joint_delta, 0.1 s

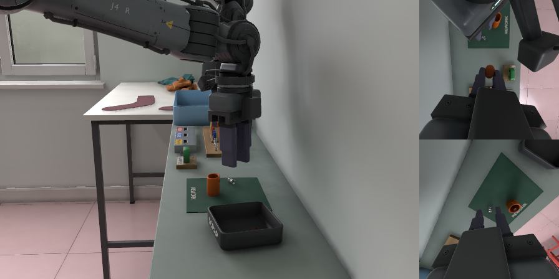R joints 8 -1 -26 73 -1 -80 72, 434 -81 876, 3 -3 -100, -71 -71 1, 29. L joints 47 24 -84 74 -53 -12 25, 419 35 919, -7 -40 -92, -98 18 0, 20. Torso joints 665. Base. Camera 348 -783 1110, 5 96 -27, 100 -5 0

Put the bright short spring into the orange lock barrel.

R501499500496503503502500 L500500500500500500500480 B500500500
